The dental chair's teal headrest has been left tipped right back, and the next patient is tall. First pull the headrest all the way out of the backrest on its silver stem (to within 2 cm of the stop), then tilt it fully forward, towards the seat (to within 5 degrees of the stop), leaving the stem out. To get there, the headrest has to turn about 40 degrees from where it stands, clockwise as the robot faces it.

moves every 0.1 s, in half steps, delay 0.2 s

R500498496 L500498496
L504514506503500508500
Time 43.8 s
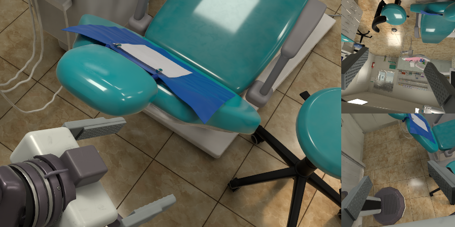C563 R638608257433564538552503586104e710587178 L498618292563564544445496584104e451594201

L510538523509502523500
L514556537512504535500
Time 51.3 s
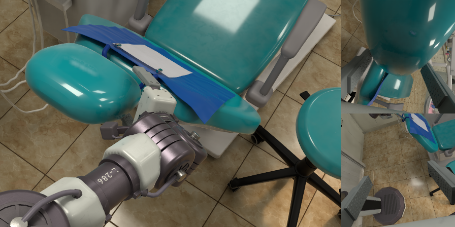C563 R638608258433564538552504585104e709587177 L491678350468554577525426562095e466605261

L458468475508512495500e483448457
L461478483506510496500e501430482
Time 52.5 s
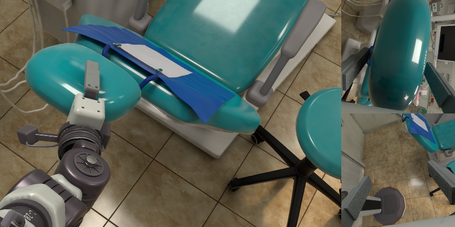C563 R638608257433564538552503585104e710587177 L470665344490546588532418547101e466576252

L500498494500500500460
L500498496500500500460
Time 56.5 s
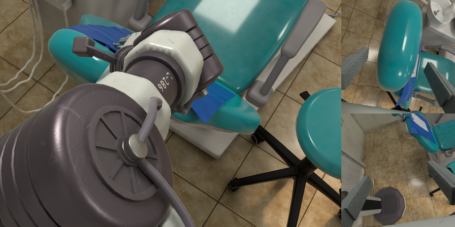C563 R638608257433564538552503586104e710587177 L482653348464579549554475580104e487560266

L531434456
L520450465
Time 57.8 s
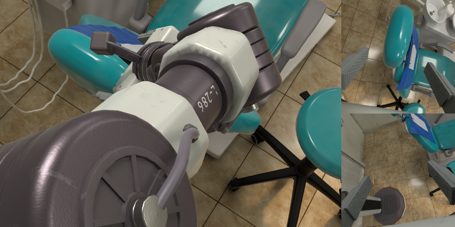C563 R638608257433564538552503586104e710587177 L489639339464579549554475580104e488551259

hold
hold
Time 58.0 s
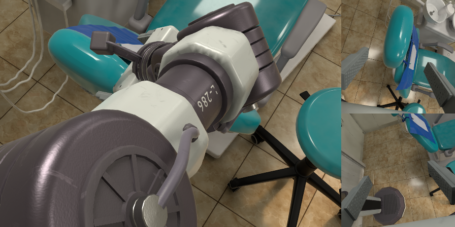C563 R638608257433564538552503585104e710587178 L489639339464579549554475580104e488551259

hold
hold
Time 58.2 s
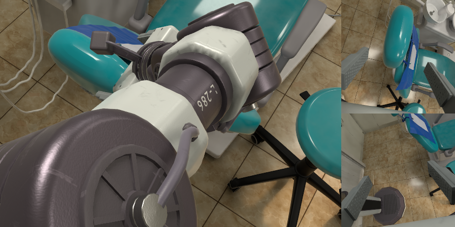C563 R638608257433564538552503586104e710587178 L489639339464579549554475580104e488551259

hold
hold
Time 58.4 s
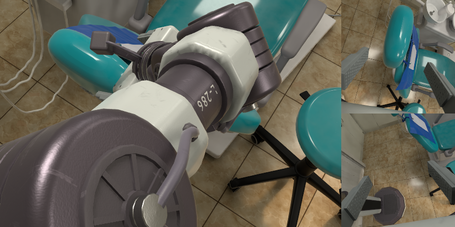C563 R638608257433564538552503586104e710587178 L489639339464579549554475580104e488551259

done
